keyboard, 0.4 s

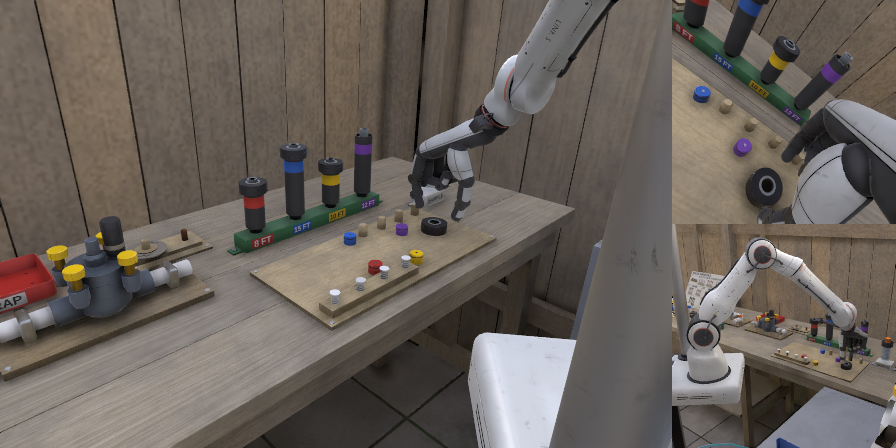R 213 373 924, -1 100 0, -69 0 72, 45, tips 21 21 177, 21 112 179, 9 62 105, -14 57 94, -30 55 84. Base. Camera 1218, 0 41 91, 100 -1 0

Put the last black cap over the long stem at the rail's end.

> d3 f4 s1
